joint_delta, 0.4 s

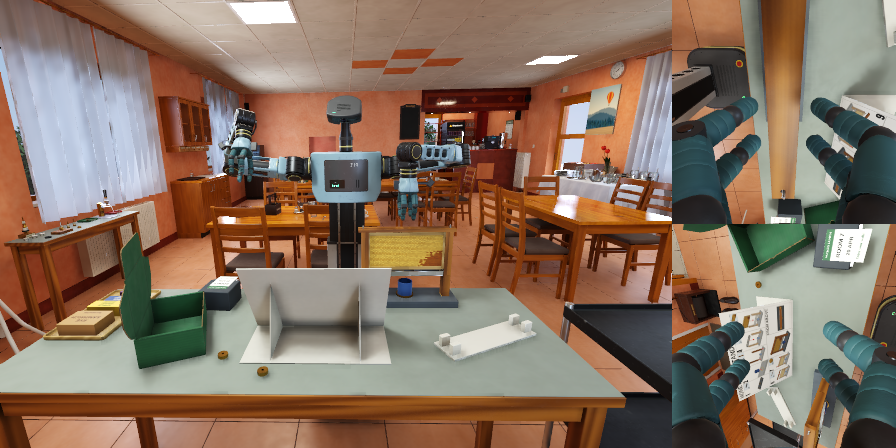R joints 122 85 -82 116 -84 102 32, 422 -378 488, 44 0 -90, -90 1 -44, 63, tips 19 -40 131, 19 39 131, -19 39 131, -19 -39 131. L joints 109 57 -98 112 -77 94 54, 436 218 338, 0 0 -100, 100 0 0, 42, tips 18 29 131, 19 -29 131, -19 -29 131, -19 28 131. Torso joints 811. Base. Camera 1590 10 590, -97 -4 -24, -4 100 -2

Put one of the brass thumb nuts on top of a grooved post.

R499501499498499498497499t500500500i500501500m500501500r500499500 L500495500497501501502502t500501500i500498500m500498500r500501500 B502496500
